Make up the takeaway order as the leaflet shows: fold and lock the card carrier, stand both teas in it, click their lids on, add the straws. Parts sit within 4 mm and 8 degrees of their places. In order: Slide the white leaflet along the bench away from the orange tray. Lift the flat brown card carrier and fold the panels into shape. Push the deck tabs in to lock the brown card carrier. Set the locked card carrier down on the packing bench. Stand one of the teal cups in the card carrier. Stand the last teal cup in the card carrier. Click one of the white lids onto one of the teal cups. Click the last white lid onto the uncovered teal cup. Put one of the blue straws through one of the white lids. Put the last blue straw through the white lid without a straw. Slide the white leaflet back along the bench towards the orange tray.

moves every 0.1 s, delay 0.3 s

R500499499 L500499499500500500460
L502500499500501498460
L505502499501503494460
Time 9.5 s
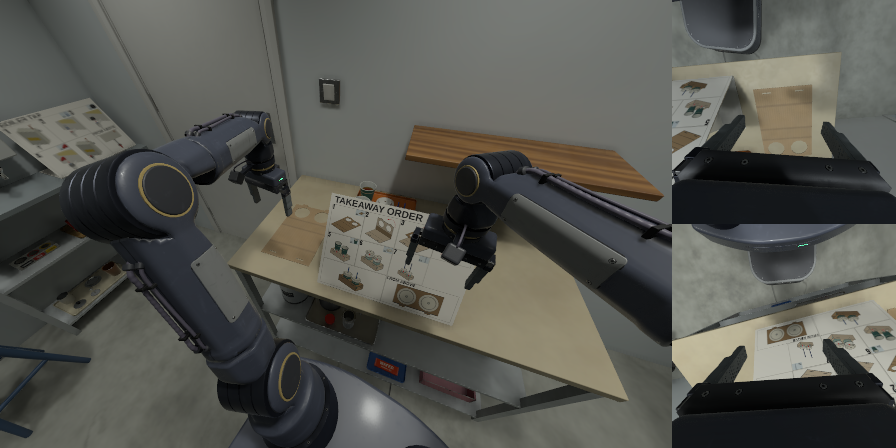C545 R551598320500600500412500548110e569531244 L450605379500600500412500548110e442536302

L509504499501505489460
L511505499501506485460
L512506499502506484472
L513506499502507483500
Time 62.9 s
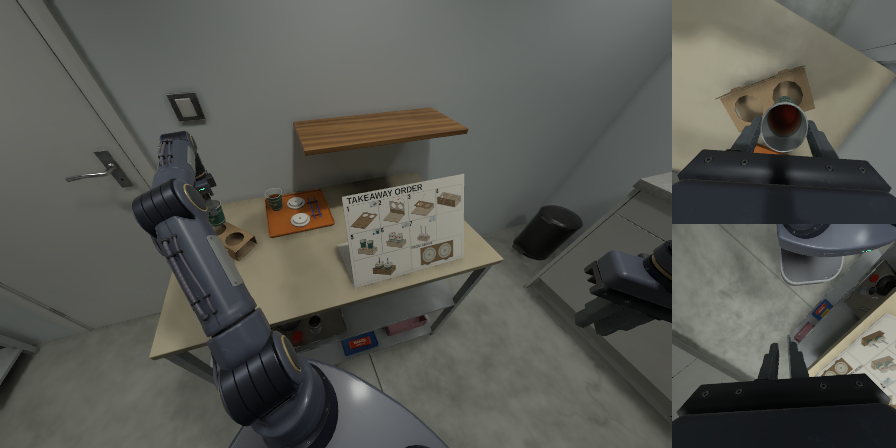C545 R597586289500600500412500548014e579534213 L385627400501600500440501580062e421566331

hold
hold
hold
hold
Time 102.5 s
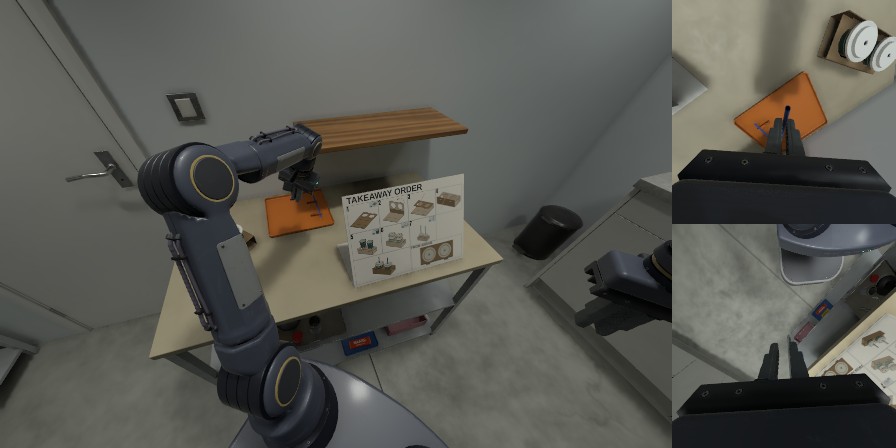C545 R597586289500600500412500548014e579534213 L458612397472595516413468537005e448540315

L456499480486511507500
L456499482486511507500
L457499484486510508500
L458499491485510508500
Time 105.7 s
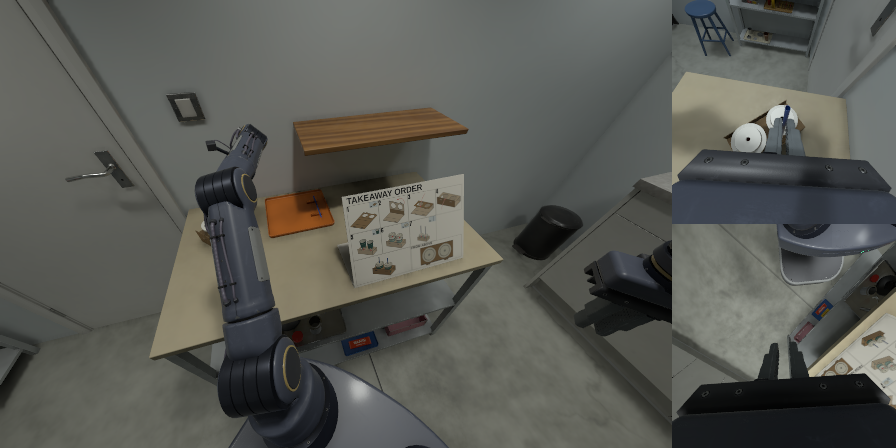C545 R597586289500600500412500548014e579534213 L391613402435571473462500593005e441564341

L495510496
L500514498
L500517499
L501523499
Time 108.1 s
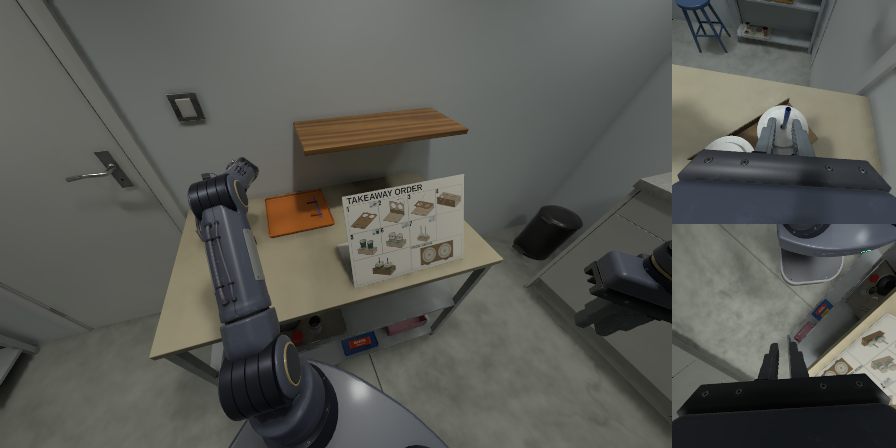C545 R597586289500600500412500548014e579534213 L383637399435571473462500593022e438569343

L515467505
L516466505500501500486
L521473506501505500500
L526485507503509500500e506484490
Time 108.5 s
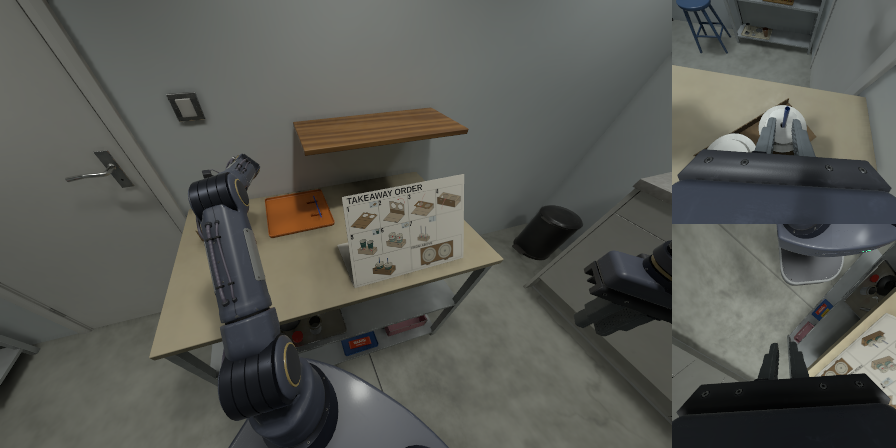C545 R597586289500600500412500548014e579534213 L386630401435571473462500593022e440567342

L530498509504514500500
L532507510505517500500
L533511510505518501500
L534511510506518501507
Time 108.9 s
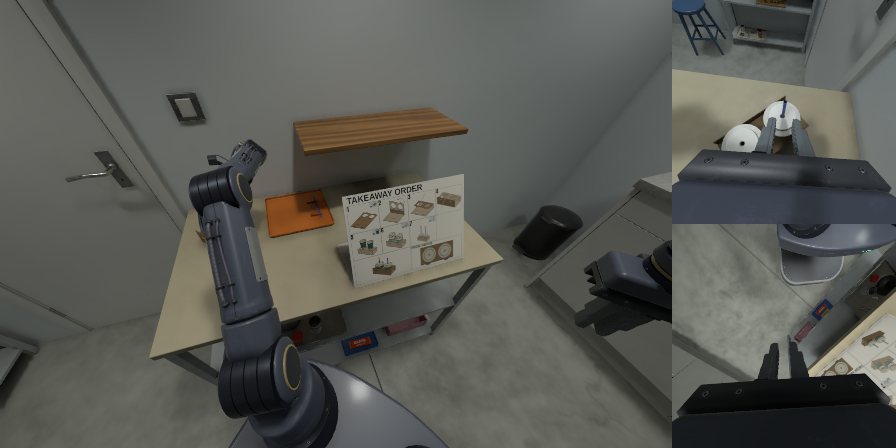C545 R597586289500600500412500548014e579534213 L396623404432571483473497596006e442561338

L533511510506518500500
L534511510505519500500
L534512510505518500500
L534511510505518500500
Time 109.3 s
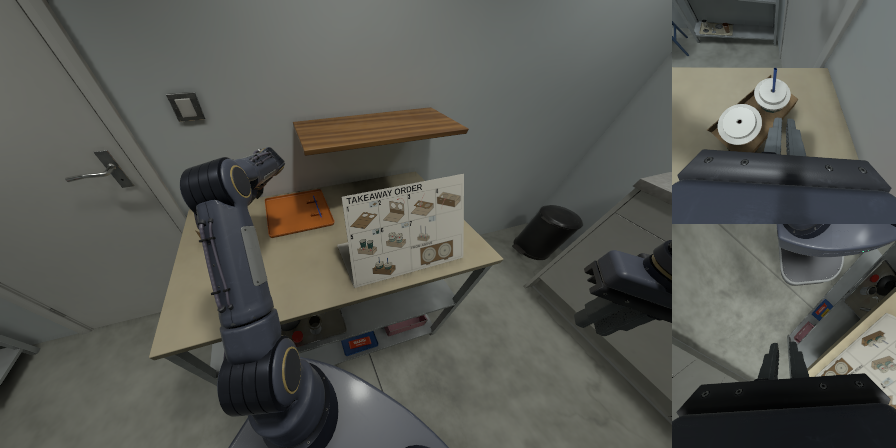C545 R597586289500600500412500548014e579534213 L410628409430571507499489599006e445554333

L535511510505518500500
L535511510505518500495
L536511510506519500500
L535511509506519500500
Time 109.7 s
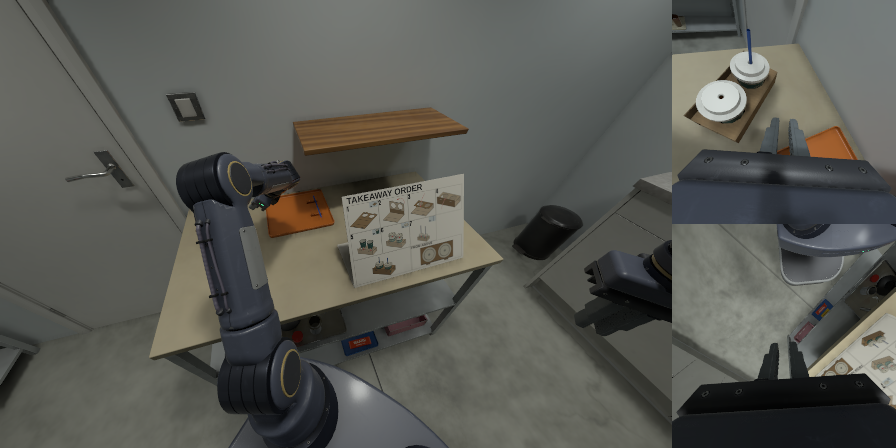C545 R597586289500600500412500548014e579534213 L422632413433569527522483596013e448551331

L535511509505518500500
L536511510505518500500
L536511510505519500500e503503505
L535510509506518501507e502504505
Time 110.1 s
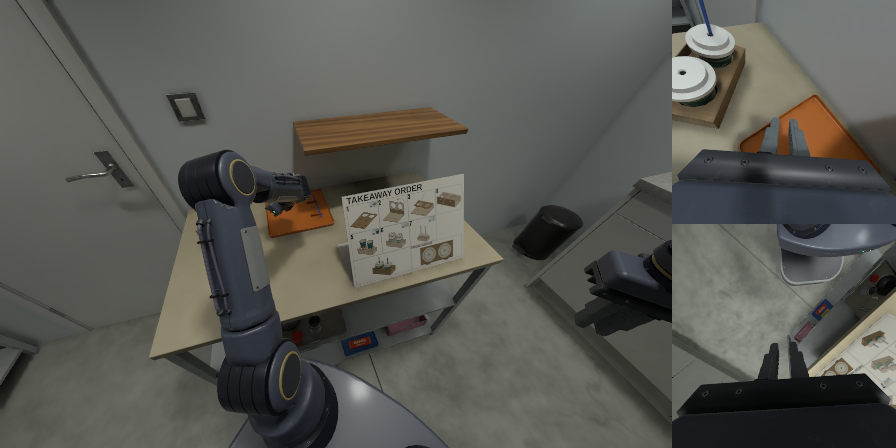C545 R597586289500600500412500548014e579534213 L438638418445566551549476584007e450550331

L536510508506518500500
L538511508505519500500
L536510508505518500500
L537511509505518501500
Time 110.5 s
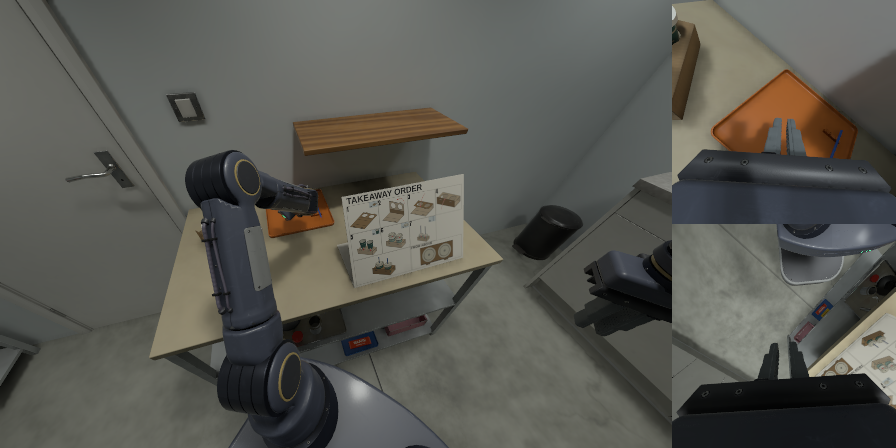C545 R597586289500600500412500548014e579534213 L454643423460561569569470566007e452552333

L536511508505518500500
L535509507505518500500
L527507505505514500500
L521506504504511500500
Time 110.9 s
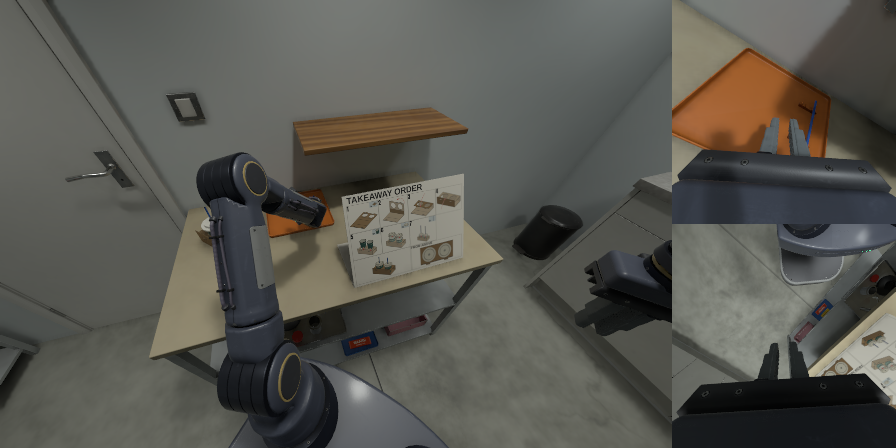C545 R597586289500600500412500548014e579534213 L467647426476556579582468547014e453555337

L511502502502506500500
L504499500
hold
hold
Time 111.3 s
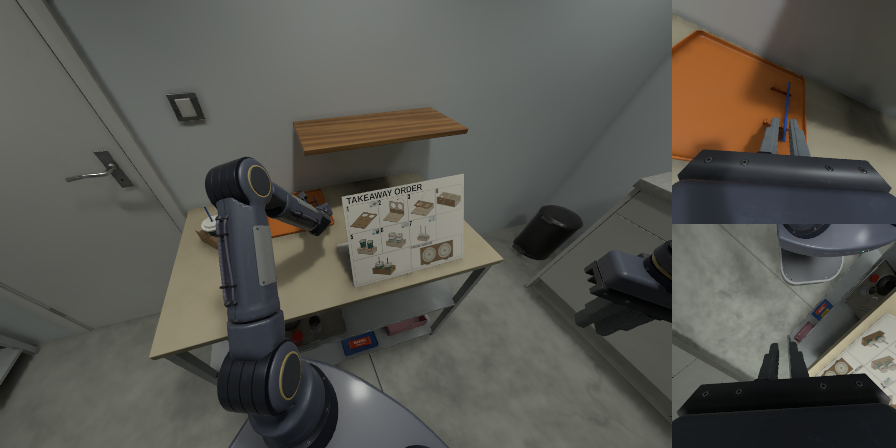C545 R597586289500600500412500548014e579534213 L478650429492552585589466529014e452559340

hold
hold
hold
hold
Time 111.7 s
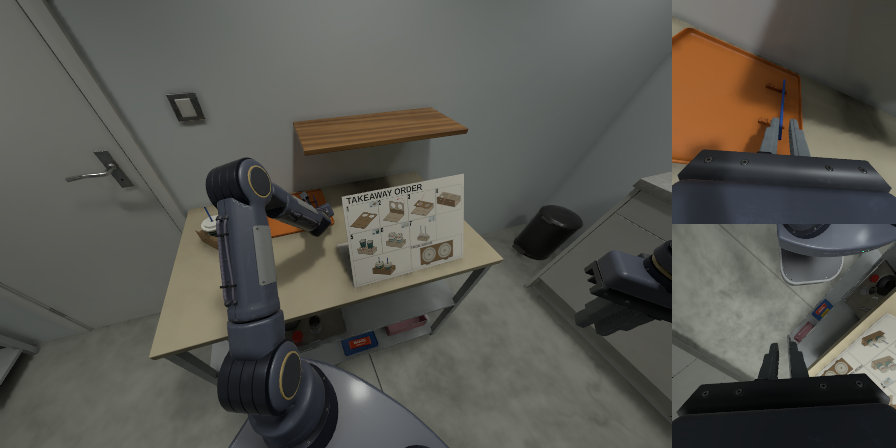C545 R597586289500600500412500548014e579534213 L478650429492552585589466529014e452559340

hold
L499500500
hold
hold
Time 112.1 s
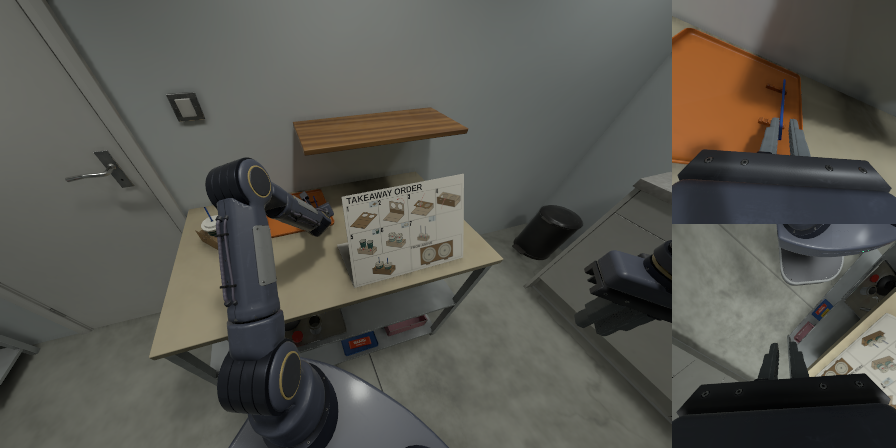C545 R597586289500600500412500548014e579534213 L478650429492552585589466529014e452559340

hold
hold
hold
hold
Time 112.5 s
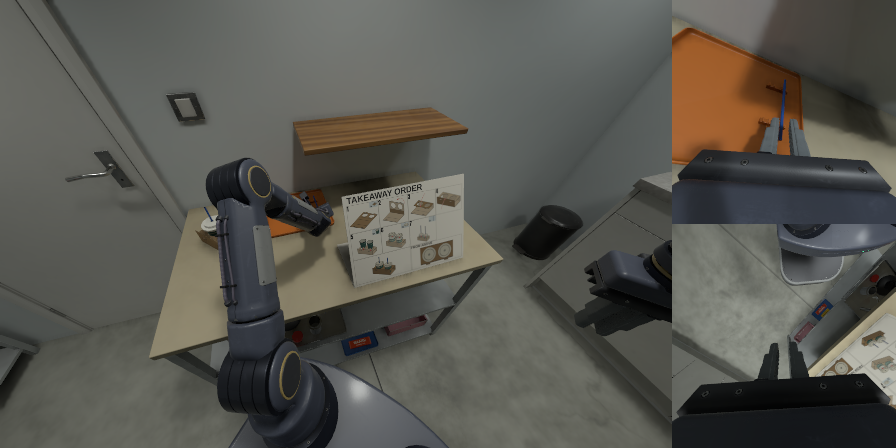C545 R597586289500600500412500548014e579534213 L478650429492552585589466529014e452559340

hold
hold
L498505507500500500495
L497510515
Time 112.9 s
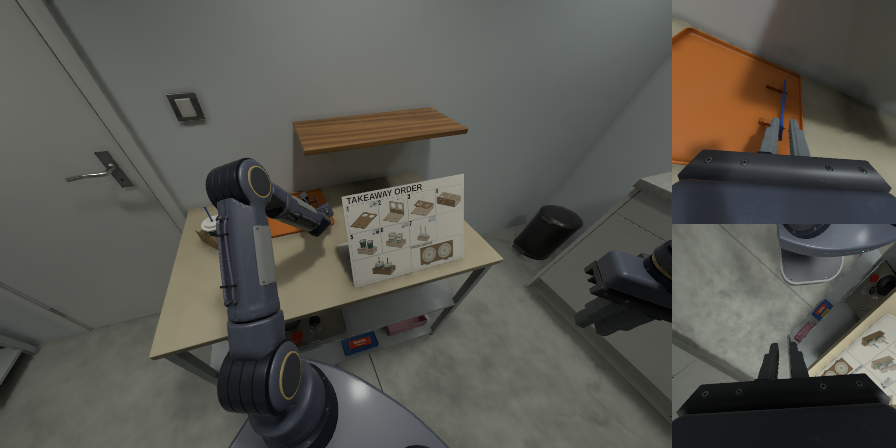C545 R597586289500600500412500548014e579534213 L478650429492552585589466529014e452559340

L497513519500501500500
L498510517
L498506510
L499501503501500500506
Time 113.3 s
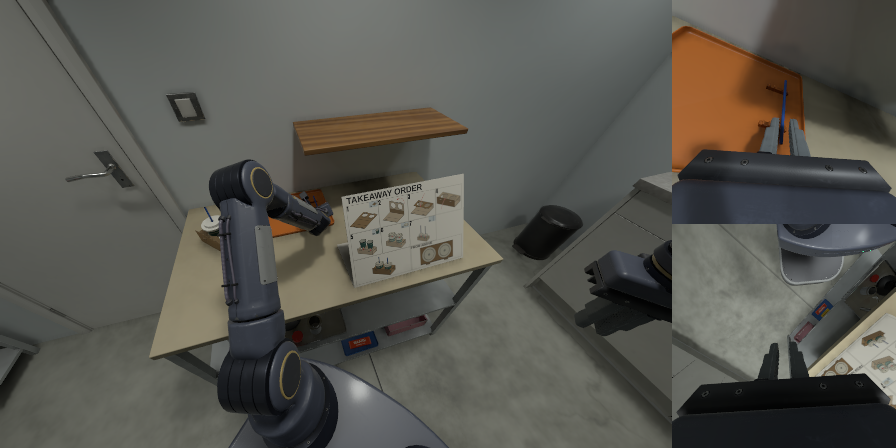C545 R597586289500600500412500548014e579534213 L477653433492552585589466529014e453563343

hold
hold
hold
hold
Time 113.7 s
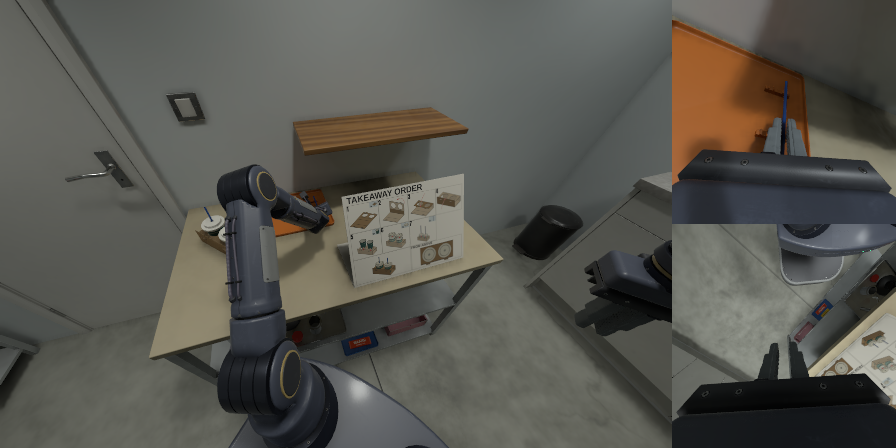C545 R597586289500600500412500548014e579534213 L476656437493551586590466528008e453565345

hold
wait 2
L499502504
L499504508
L499506510
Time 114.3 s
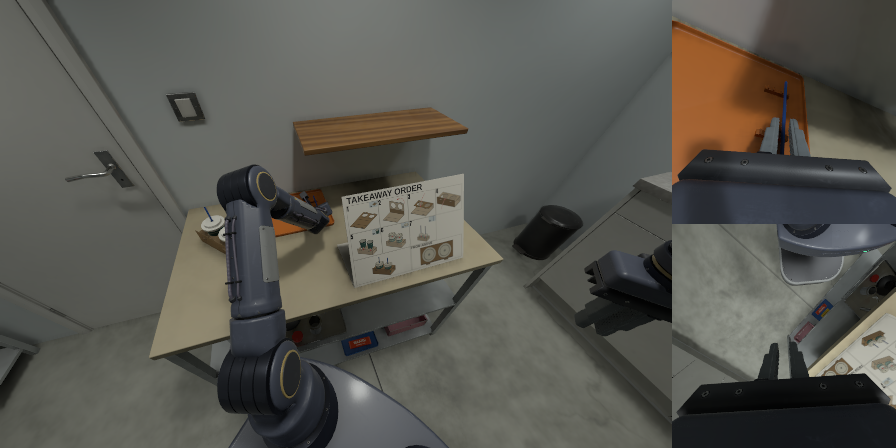C545 R597586289500600500412500548014e579534213 L476655437493551586590466528014e453565345

L499505508
L499503504
hold
hold
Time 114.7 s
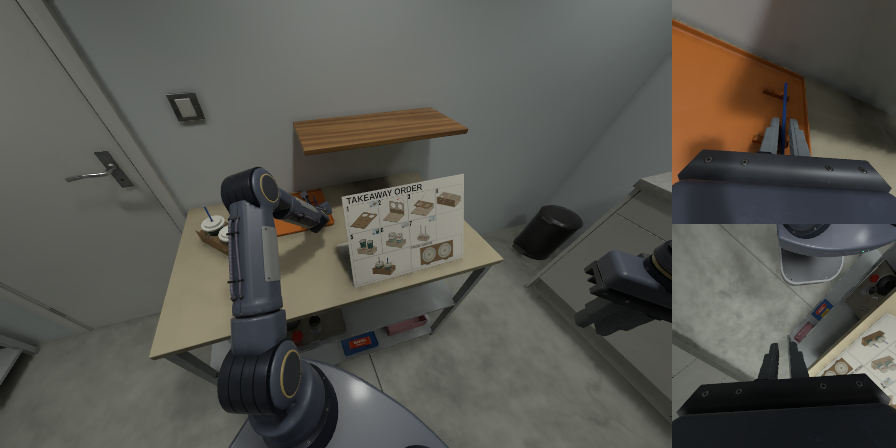C545 R597586289500600500412500548014e579534213 L476658441493551586590466528014e453568347

L500500500500500500494
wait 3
L500499499
hold
hold
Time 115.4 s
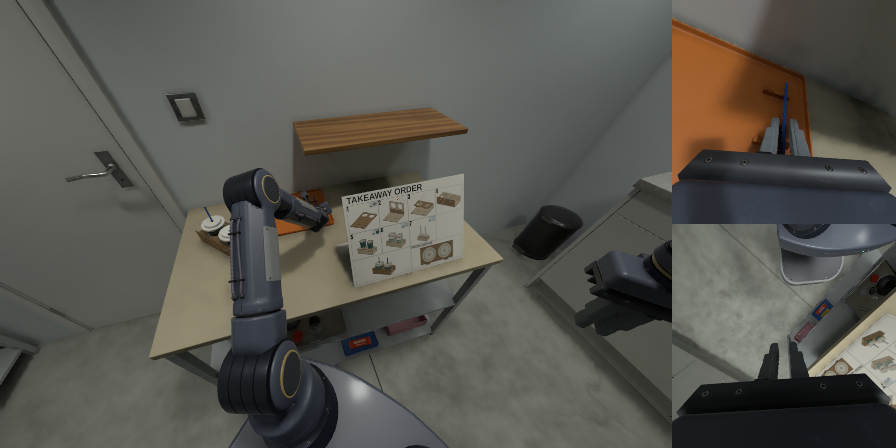C545 R597586289500600500412500548014e579534213 L476658441493551586590466528006e454569347

hold
L500492499
L500485499
L500478494499499498500
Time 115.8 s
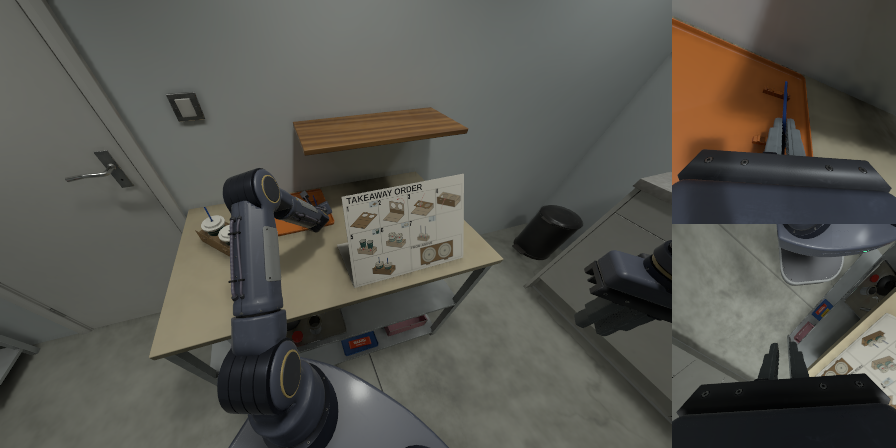C545 R597586289500600500412500548014e579534213 L476658441493551586590466528005e454568347

L498475488497496496500
L498469478495493492500
L498465470494491488500
L497463464493489486500
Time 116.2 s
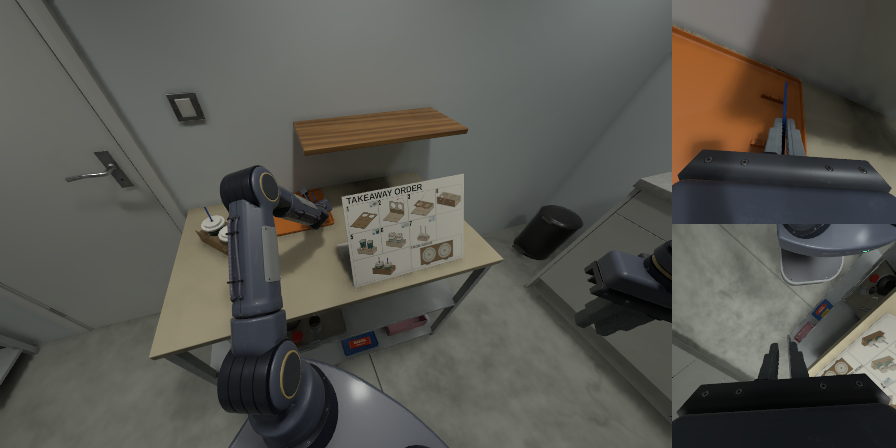C545 R597586289500600500412500548014e579534213 L476651439492553585588464531005e454562343

L496463463492488486500
L497463464492489486500
L497462463492488485500
L497463463492488486500
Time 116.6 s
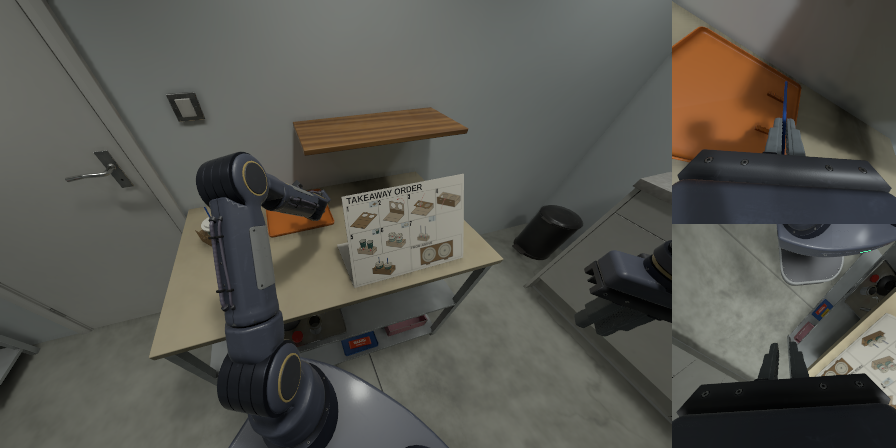C545 R597586289500600500412500548014e579534213 L475636426491562578575453546005e452548329

L497463463492489486500
L493468464492489486500
L488472464491488485500
L481478466491489486500
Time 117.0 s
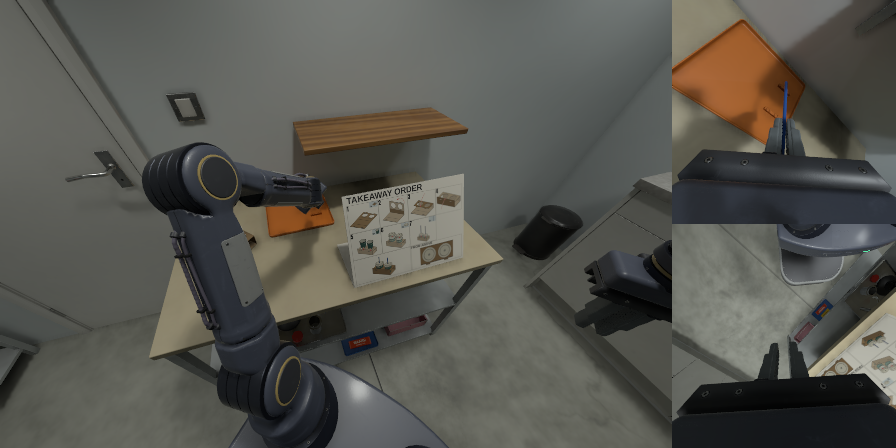C545 R597586289500600500412500548014e579534213 L474623413492570571558445561005e447538311

L475484467492489486500
L467490468492488486500
L463495469492488486500
L459499469492489485500
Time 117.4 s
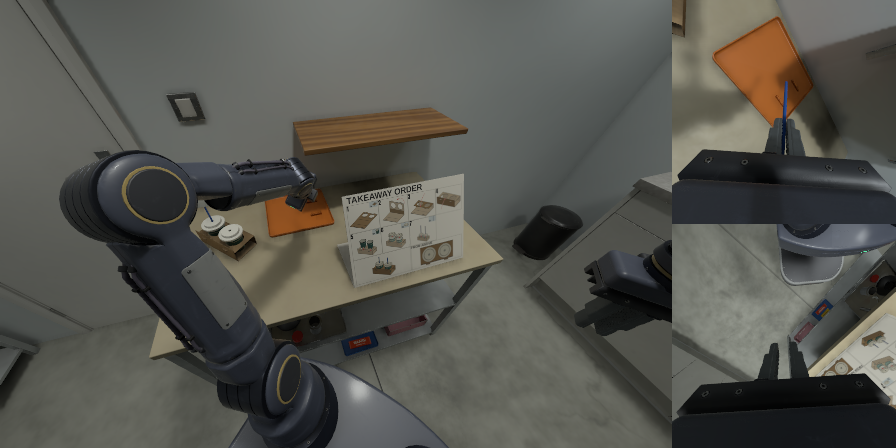C545 R597586289500600500412500548014e579534213 L467612397498580561532443576005e441534295

L458500469492489485500
L458500470492489486500
L458500470492489486500
L458500470492489486500
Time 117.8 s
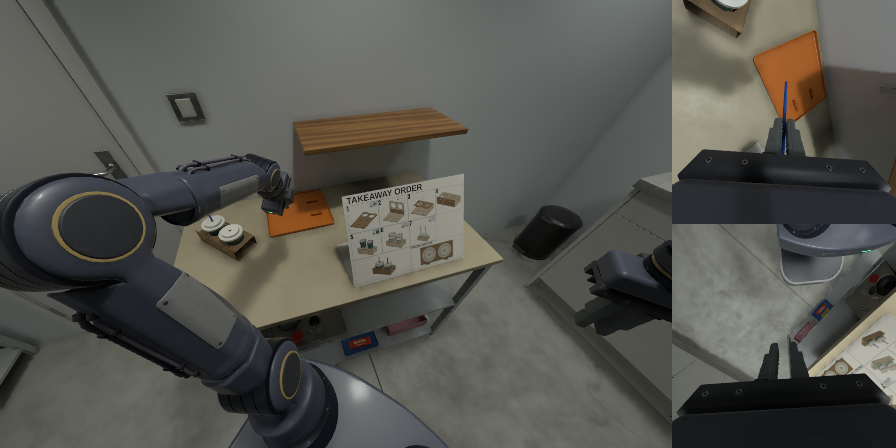C545 R597586289500600500412500548014e579534213 L451611385506585552508448585005e440533281

L458500470492488486500
L459500474492488486500
L460500480492489486500
L460501491492489486500
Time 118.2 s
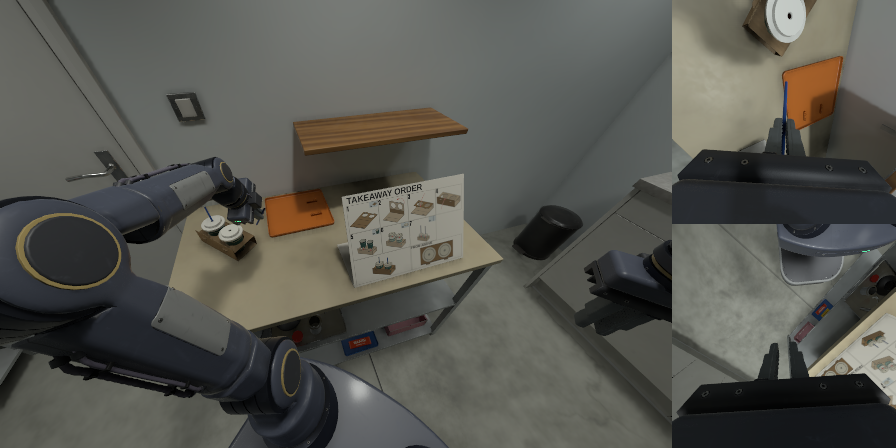C545 R597586289500600500412500548014e579534213 L436611374514588545487457589005e440532274

L463502501492489486500
L464503513492488486500
L466503522492489486500
L467503529492489486500
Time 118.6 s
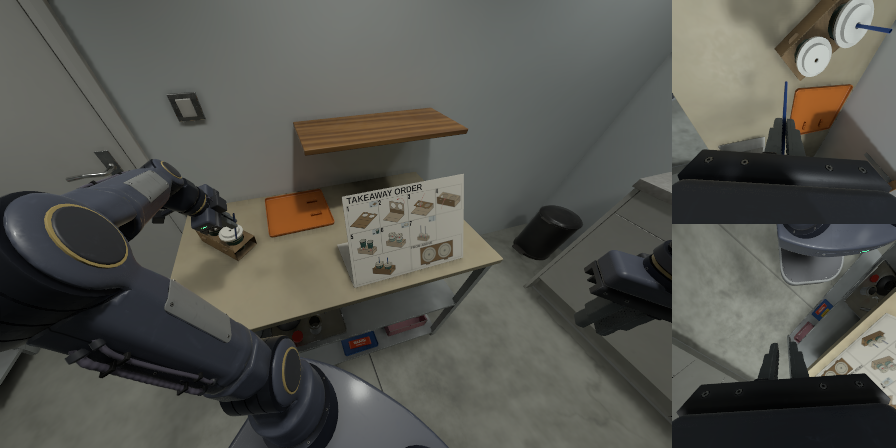C544 R597586289500600500412500548014e579534213 L420611368526588539465471589005e441533283

L469503532493489487500e485527560
L474502529494491489500
L482501521496493492500
L491500511
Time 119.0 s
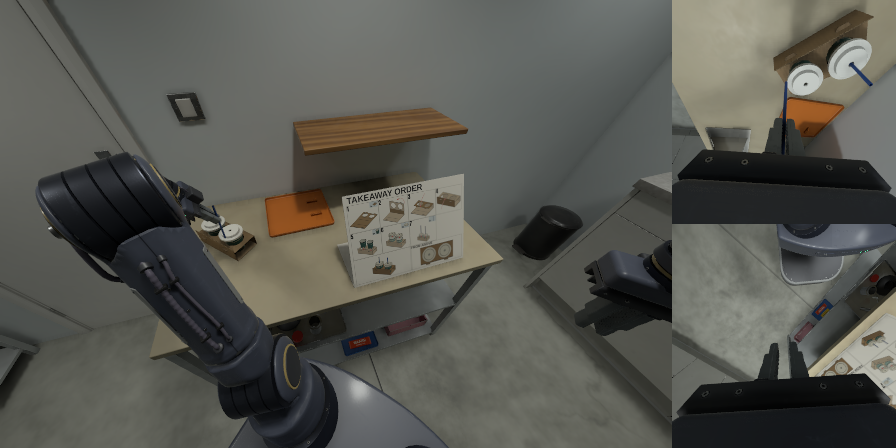C545 R597586289500600500412500548014e579534213 L405612377538586534447491584005e437540309

hold
hold
L501498498500500500500
hold
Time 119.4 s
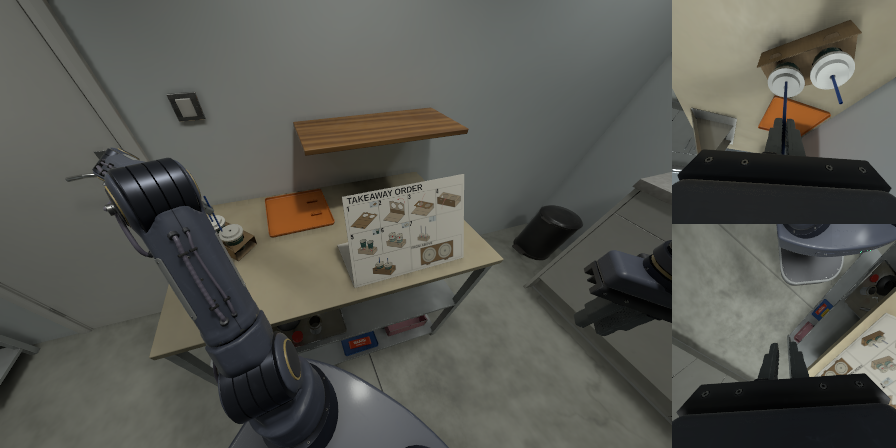C545 R597586289500600500412500548014e579534213 L399613384544584533440500580005e433547317

L500499499
hold
hold
hold
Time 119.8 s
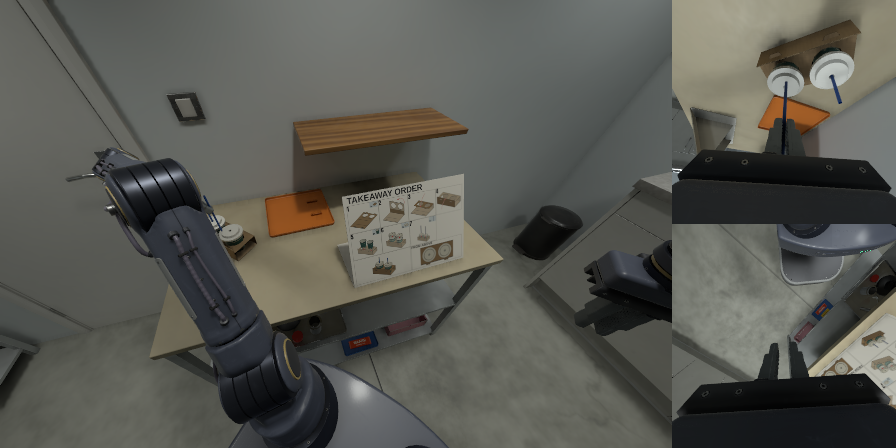C545 R597586289500600500412500548014e579534213 L399613384544584533440500580005e433547317

hold
hold
L501499498
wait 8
L509500505
L516501511
L515506510
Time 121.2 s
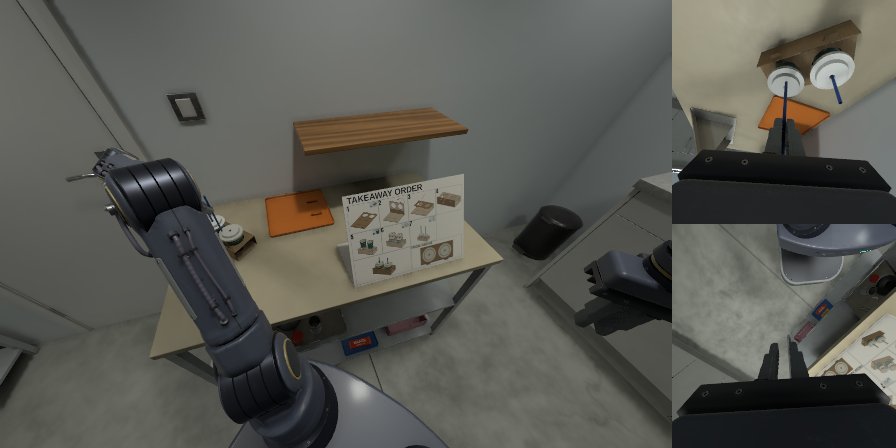C545 R597586289500600500412500548014e579534213 L399613384544584533440500580005e433547317

L507511504
L502514500
L500516499
L500522499
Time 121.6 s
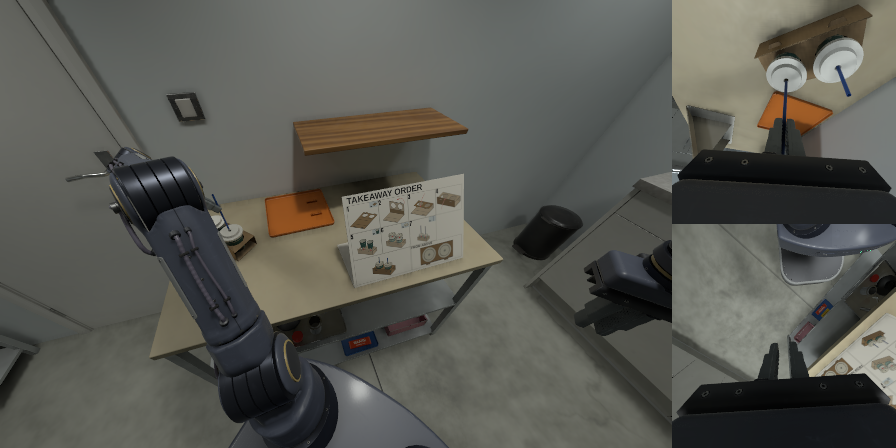C545 R597586289500600500412500548014e579534213 L404616388544584533440500580005e434547318

L500528498
L500533498
L500532499
L500526499
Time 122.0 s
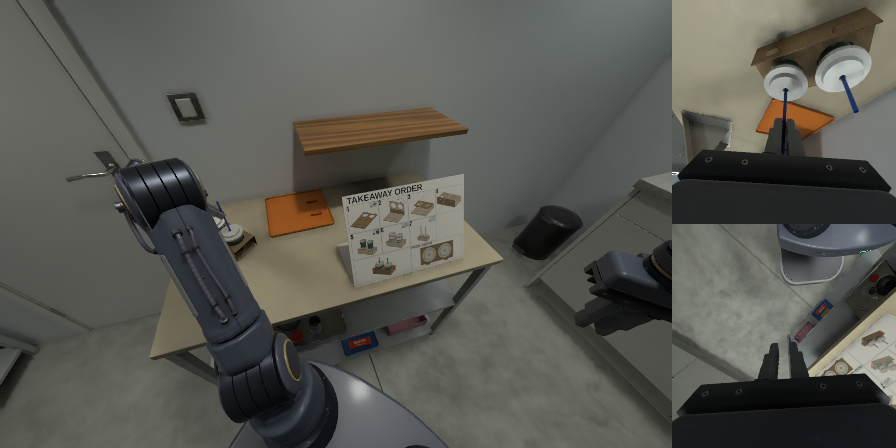C545 R597586289500600500412500548014e579534213 L404625388544584533440500580005e433549320

L500519499500500500516
L500510499
hold
hold
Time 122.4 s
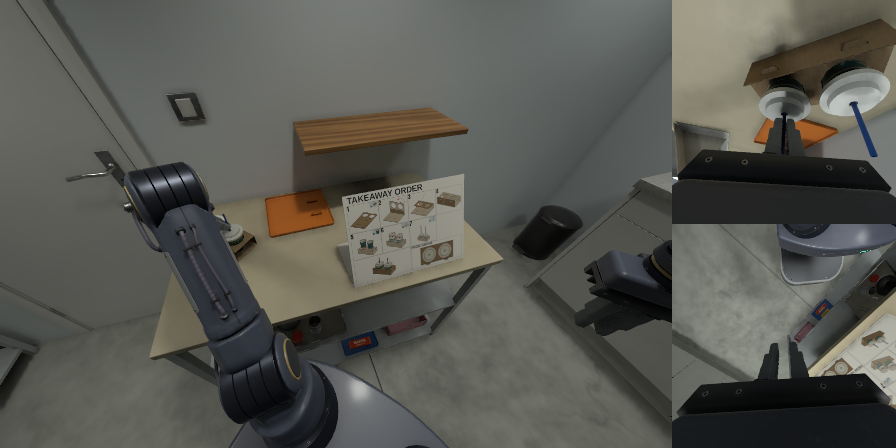C545 R597586289500600500412500548014e579534213 L404637388544584533440500580005e432552324

hold
hold
hold
hold
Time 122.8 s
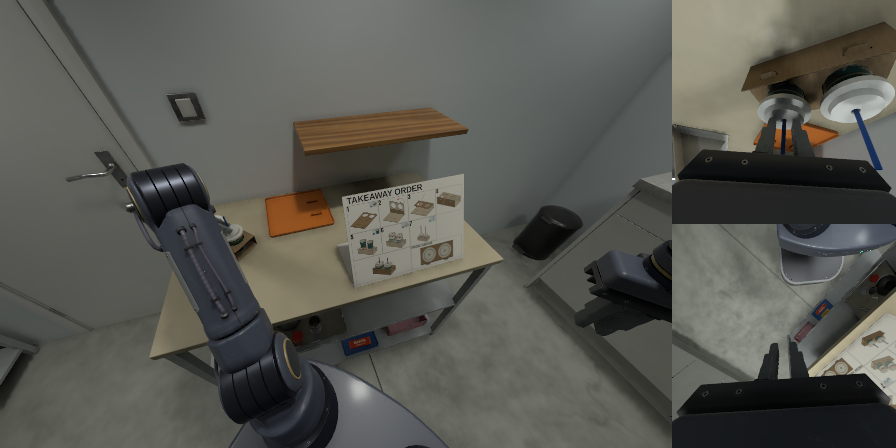C545 R597586289500600500412500548014e579534213 L404638388544584533440501580022e431552324

hold
L497486496
L494474494
L491464492
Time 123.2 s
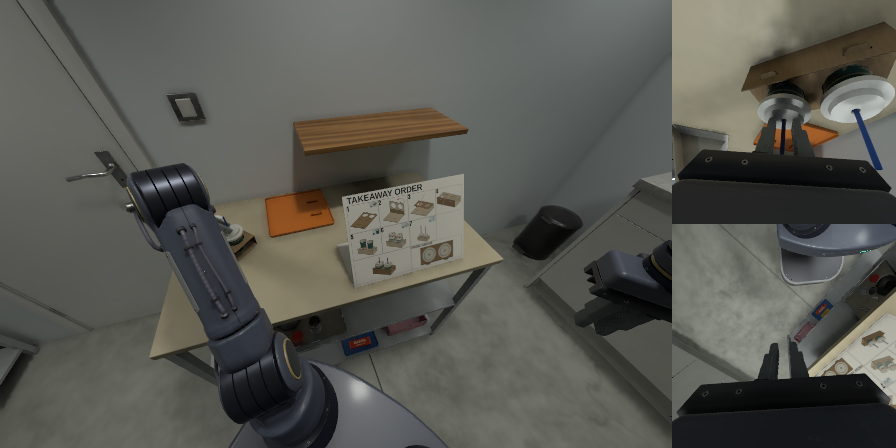C545 R597586289500600500412500548014e579534213 L404638388544584532440501580022e431552324

L492462492500500500522
L501460491499501499500
L514462491498502497500
L532464491496503495500
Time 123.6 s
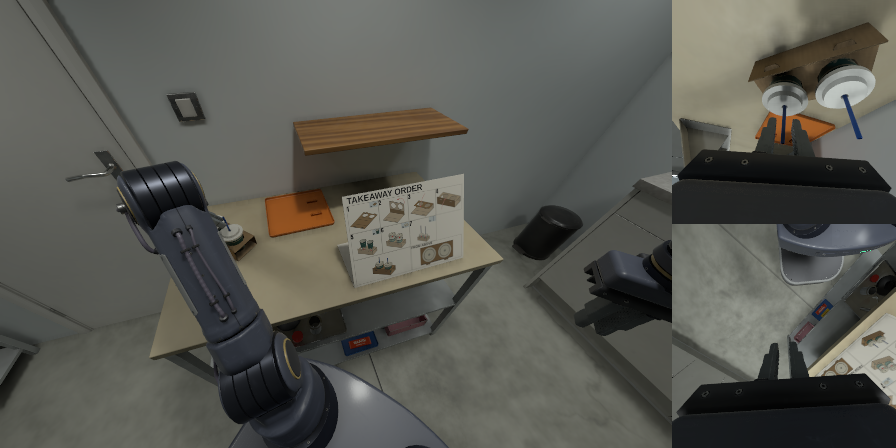C545 R597586289500600500412500548014e579534213 L401625386544584533440500580022e432549320

L545469491494504493500
L554476492493505492500
L557483492493506492500
L558490491493505493500
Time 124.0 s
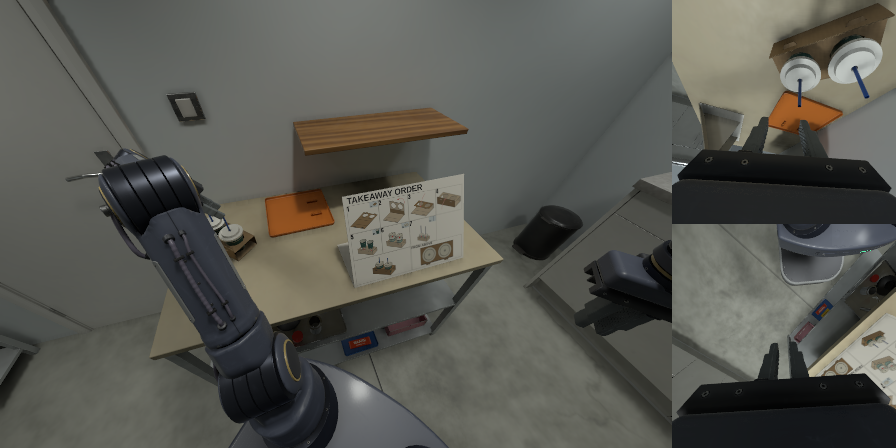C545 R597586289500600500412500548014e579534213 L412611383550582526443508582044e436543313

L560495490494505493500
L560498490494505492500
L558498490493505492500
L558498491493505492500
